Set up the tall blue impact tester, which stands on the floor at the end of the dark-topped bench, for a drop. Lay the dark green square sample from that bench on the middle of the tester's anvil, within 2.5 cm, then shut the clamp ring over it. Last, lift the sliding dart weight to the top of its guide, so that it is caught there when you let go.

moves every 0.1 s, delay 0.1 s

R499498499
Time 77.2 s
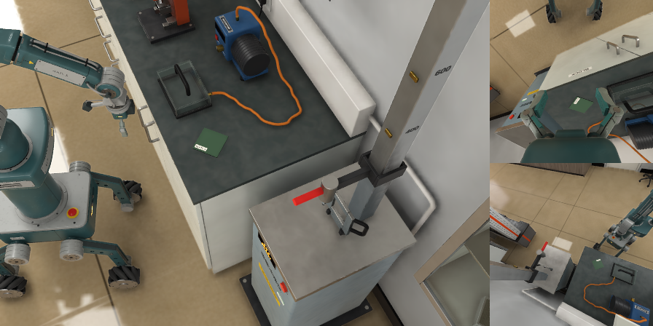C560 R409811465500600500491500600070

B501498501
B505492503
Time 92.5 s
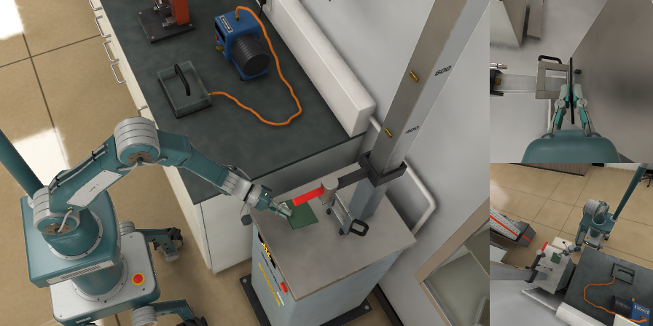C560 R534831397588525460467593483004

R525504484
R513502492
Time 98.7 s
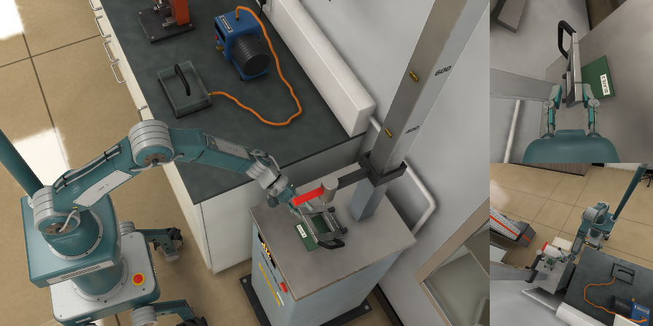C560 R544834402572540444436571469030

R487518494
R489514494
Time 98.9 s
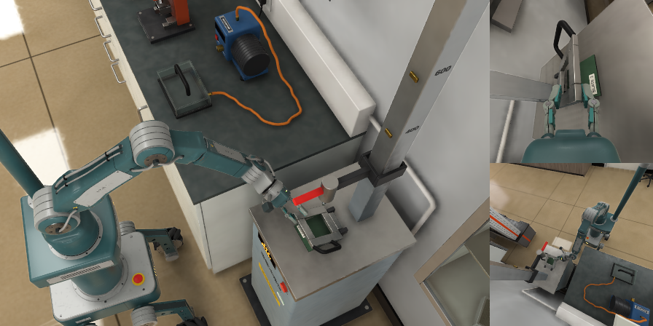C560 R541839400572540443436571469030

R490509495
R489505495
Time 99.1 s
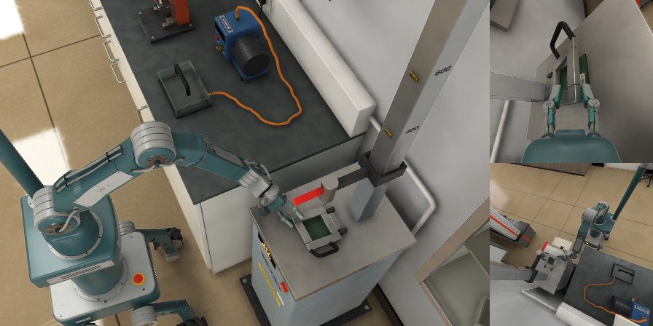C560 R538843399572540443436571469030

R488501494
R487499494
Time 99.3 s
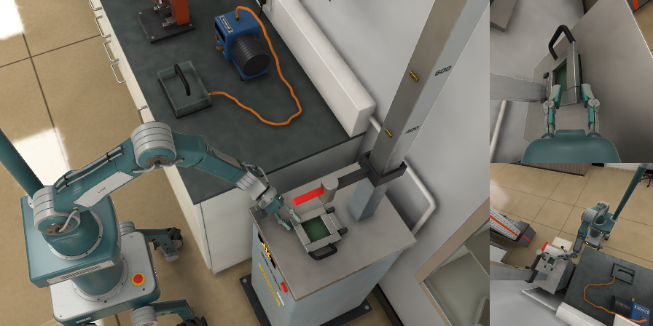C560 R536845398572540443436571469030

R491499496
R497499498
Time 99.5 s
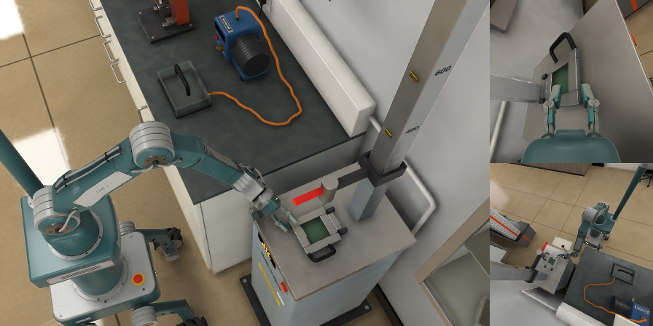C560 R534845397572540443436571469030

hold
hold
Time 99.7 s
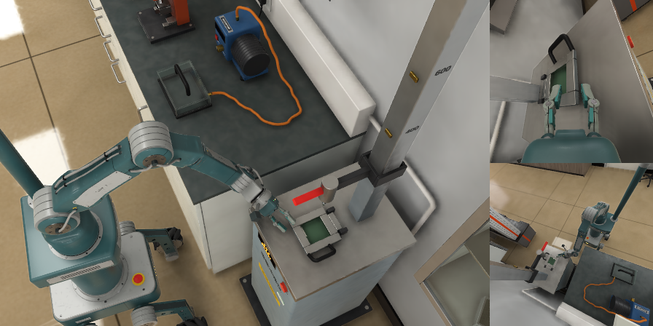C560 R533845396572540443436571469030

R496485498501500499522
R493471496501499497500
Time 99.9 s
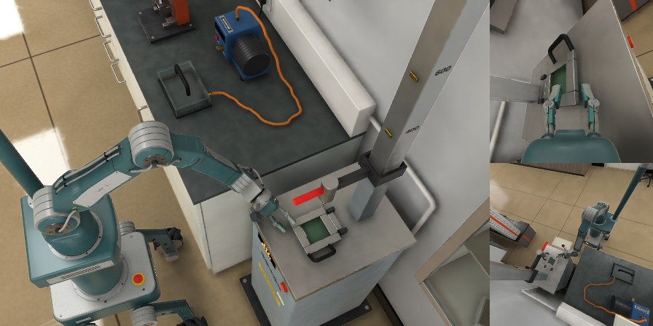C560 R533844396572540443436571469030

R492460496502499491500
R493455496503499486500
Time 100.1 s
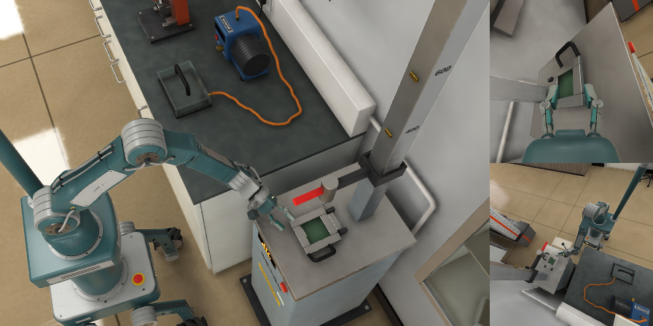C560 R531837395574538444439573470045

R494452496503498484500
R495452496503498483500
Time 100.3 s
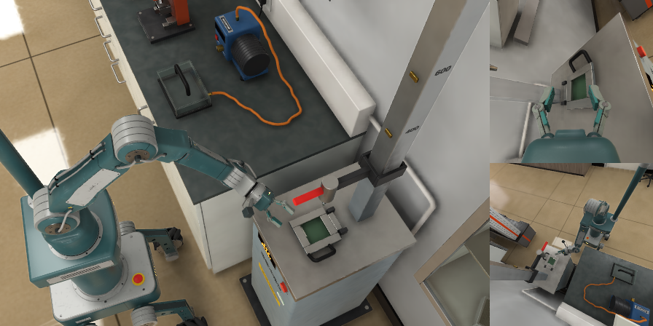C560 R530826395578531446449581471052

R495453496503498482500
R495454496503498482500
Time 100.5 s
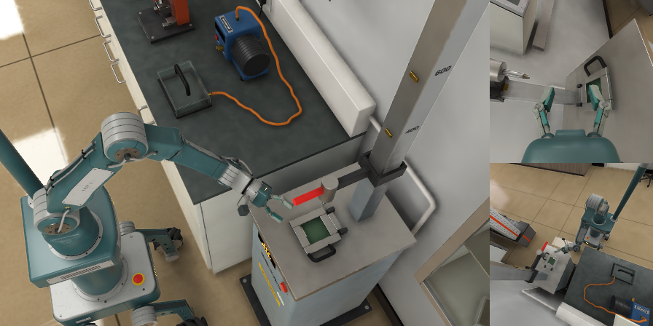C560 R529819394582524448457586472052

R495453496503498482500
R494453495503499482500
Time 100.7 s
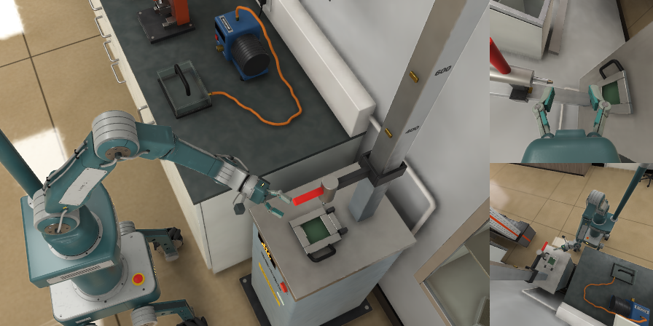C560 R528806393586511450473593474052

R494453495503499483500
R495454496503498483500
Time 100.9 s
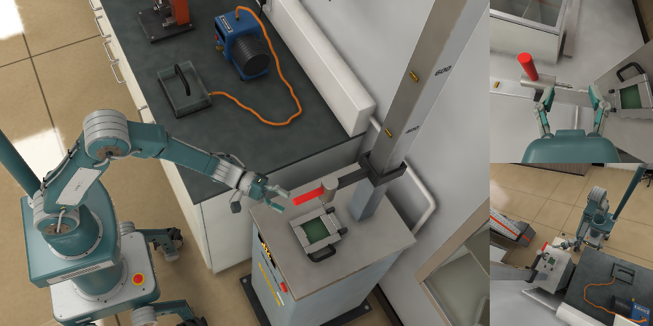C560 R527796392587501451486596477052

R500458494503498484500
R506466491503499487500
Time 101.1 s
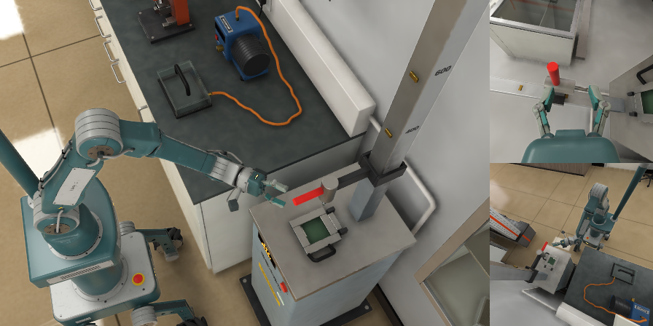C560 R526786391587491452499598479052

R514478488501499492500
R520489486500500496500
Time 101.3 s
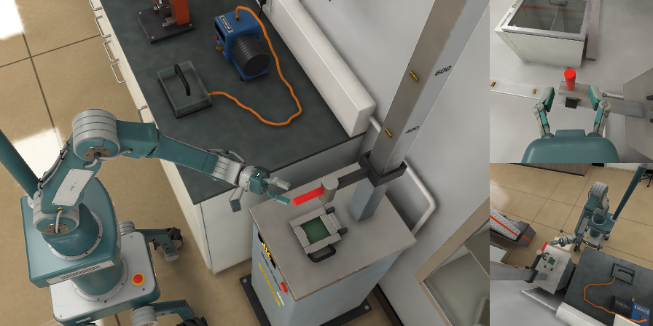C560 R528779389587484452507598481052

R521495486
R518498488
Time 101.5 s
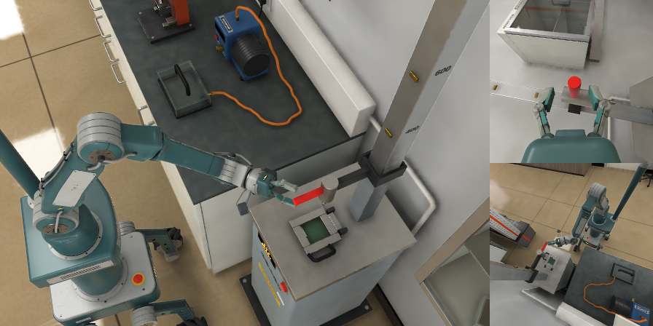C560 R532778387586483452509598481052

R510498493
hold
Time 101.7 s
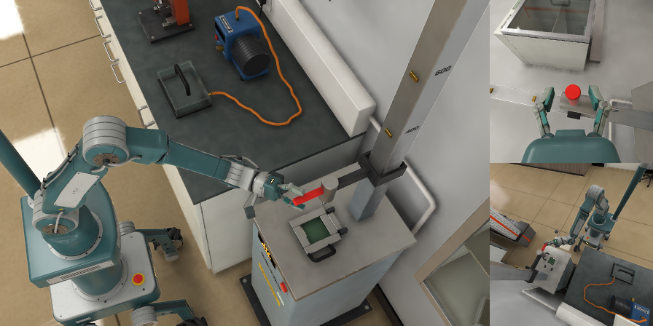C560 R537778384586483452509598481052

hold
R499499500500500500460
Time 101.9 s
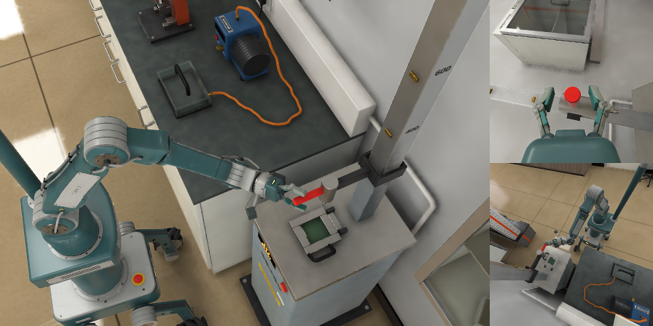C560 R537778384586483452509598481052

R499499500500500500460
R499499499500500500460
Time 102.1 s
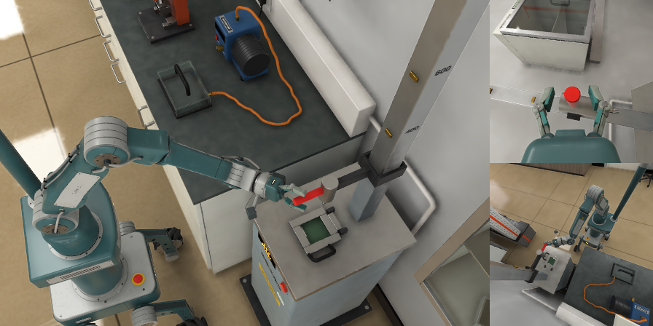C560 R537778384586483452509598481048

R499498499500500500460
R499498499500500500473
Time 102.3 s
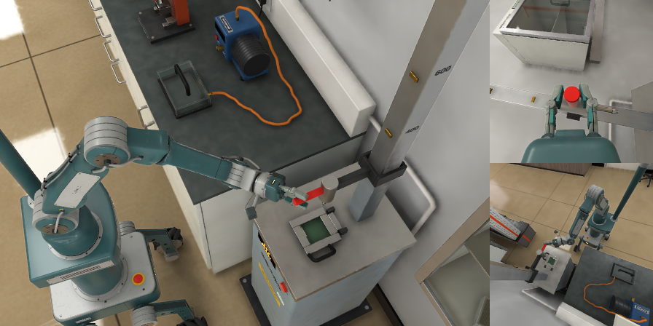C560 R537778384586483452509598481026

hold
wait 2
R499482499
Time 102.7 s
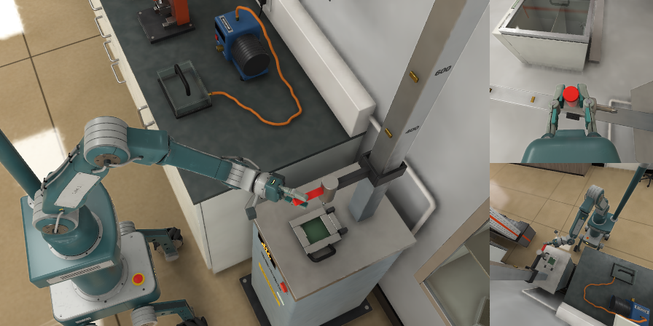C560 R537778384586483452509598481019

R499466499
R499450499
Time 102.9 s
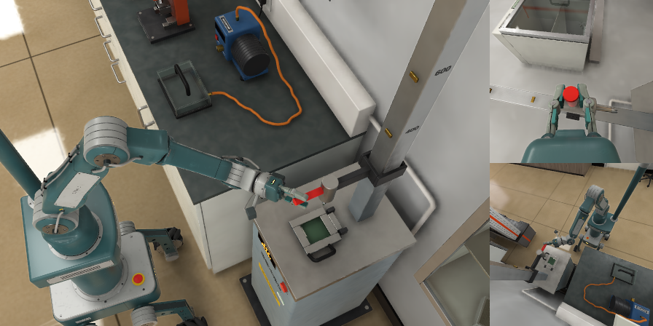C560 R537777384586483452509598481019

R499443499
R499440499
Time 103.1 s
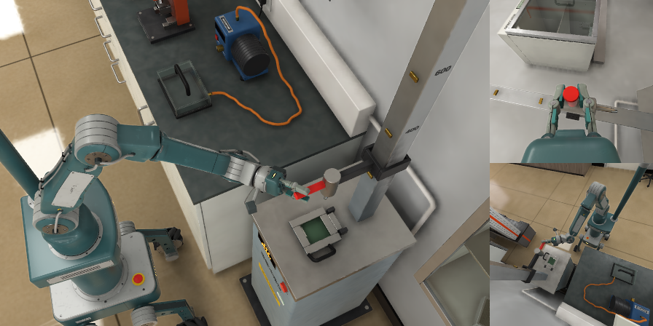C560 R537767384586483452508598481019

R499442499
R499443499
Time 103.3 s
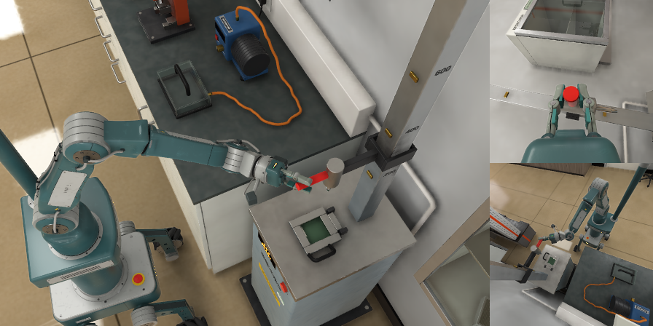C560 R537754384586484452508598481019

R499442499
R499443498
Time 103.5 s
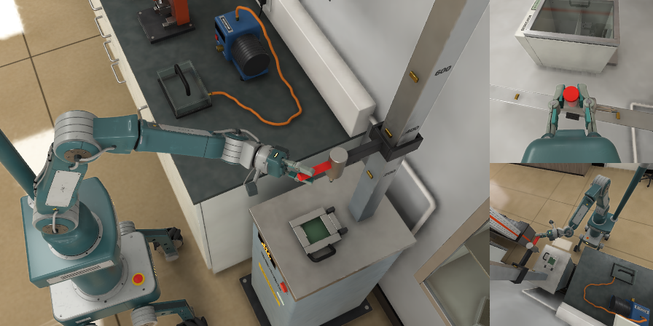C560 R537742384586484452508598481019

R499443498
R499443498
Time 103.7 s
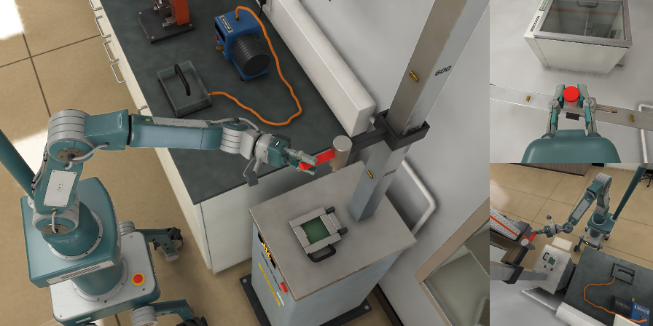C560 R537733384586484452508598481019

R499447498
R499443498
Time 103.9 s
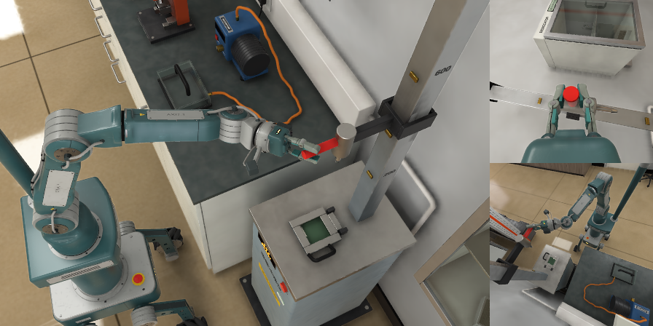C560 R537718384586483452508598481019

R499443498
R499444498
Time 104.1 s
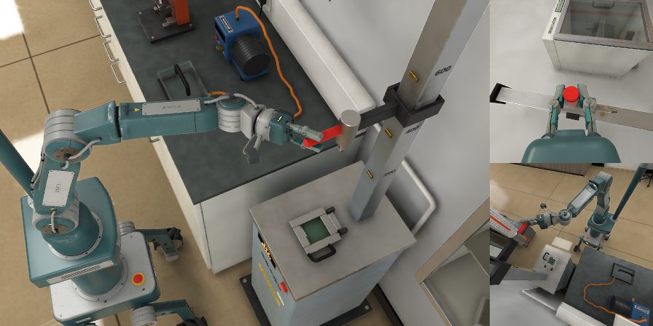C560 R537706384586484452508598481019

R499448498
R499457498
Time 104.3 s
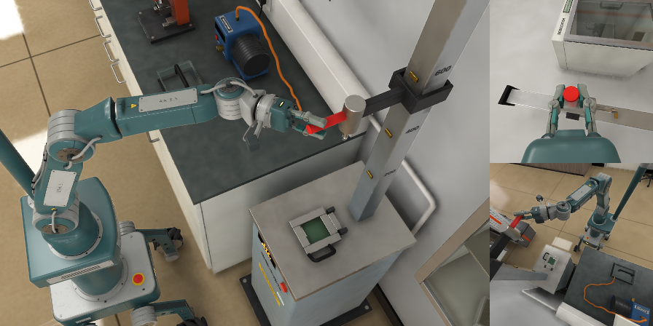C560 R537694384587484453508598481019

R499466498
R499472497
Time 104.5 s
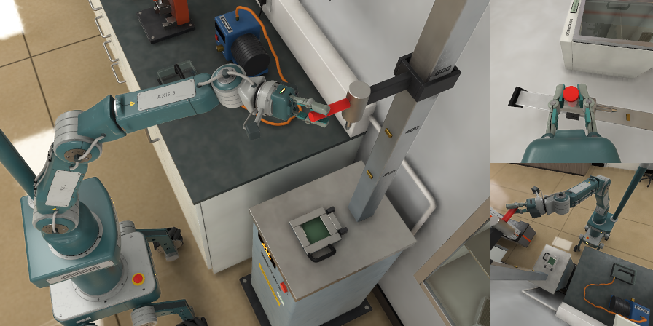C560 R537686384587484453508598481019

R499477497
R499486497
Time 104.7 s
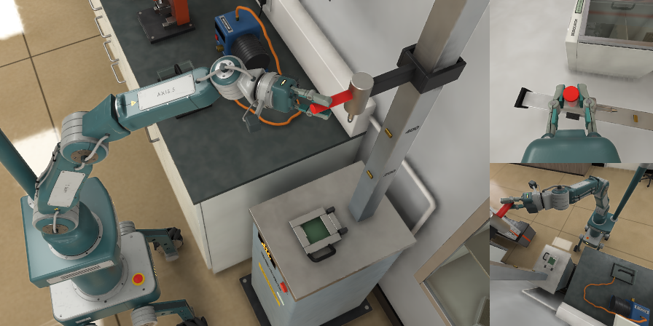C560 R537679384587484453508598481019

hold
R500498498
